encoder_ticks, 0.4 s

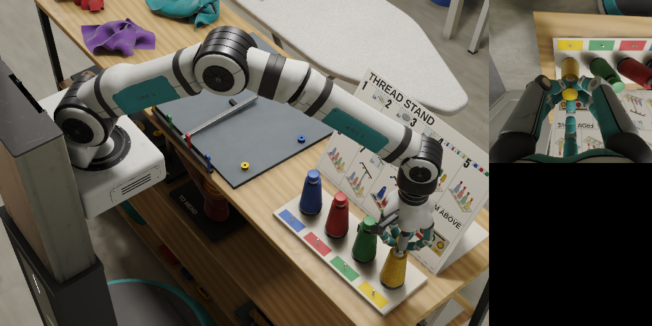R joints 52 50 68 0 62 -91, 472 -532 1005, 0 0 -100, 78 62 0, 22, tips 0 -18 147, 17 -5 146, 11 15 147, -12 17 146, -19 -6 146. Torso joints 751. Base. Camera -344 -1069 2259, 41 54 -74, 80 -60 0
2642,2620,2819,2048,2753,1016,22,0,-18,147,17,-5,146,11,15,147,-12,17,146,-19,-6,146,751,0,0,2048

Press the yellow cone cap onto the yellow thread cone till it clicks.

2642,2633,2822,2048,2736,1017,7,0,-4,139,4,-1,139,-2,-3,134,-1,2,137,-1,-1,136,751,0,0,2048
